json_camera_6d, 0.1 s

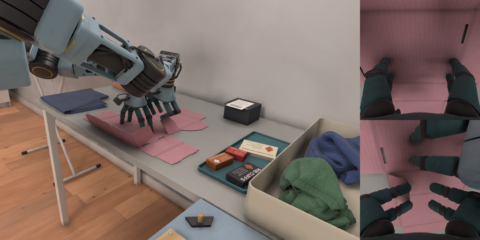R -73 -8 974, -15 88 45, -74 -41 54, 28, tips 19 -22 108, 19 23 109, -19 23 109, -19 -21 108. L -168 19 968, -4 92 38, -74 -28 61, 112, tips 18 65 131, 19 -66 131, -19 -65 131, -19 65 131. Base. Camera 404, 5 -93 -38
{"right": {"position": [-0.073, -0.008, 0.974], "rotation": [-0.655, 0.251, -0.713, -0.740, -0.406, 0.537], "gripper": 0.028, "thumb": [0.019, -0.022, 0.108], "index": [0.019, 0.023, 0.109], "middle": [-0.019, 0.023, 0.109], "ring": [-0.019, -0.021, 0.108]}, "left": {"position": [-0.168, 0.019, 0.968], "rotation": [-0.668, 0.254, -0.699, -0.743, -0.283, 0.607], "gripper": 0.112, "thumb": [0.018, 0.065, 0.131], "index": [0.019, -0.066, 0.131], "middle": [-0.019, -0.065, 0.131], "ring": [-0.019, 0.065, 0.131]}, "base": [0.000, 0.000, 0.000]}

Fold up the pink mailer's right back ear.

{"right": {"position": [-0.078, 0.002, 0.984], "rotation": [-0.655, 0.252, -0.713, -0.723, -0.485, 0.493], "gripper": 0.034, "thumb": [0.019, -0.026, 0.110], "index": [0.019, 0.025, 0.110], "middle": [-0.019, 0.025, 0.110], "ring": [-0.019, -0.025, 0.110]}, "left": {"position": [-0.169, 0.029, 0.972], "rotation": [-0.670, 0.250, -0.699, -0.741, -0.286, 0.608], "gripper": 0.100, "thumb": [0.018, 0.060, 0.134], "index": [0.019, -0.058, 0.134], "middle": [-0.019, -0.060, 0.133], "ring": [-0.019, 0.058, 0.134]}, "base": [0.000, 0.000, 0.000]}
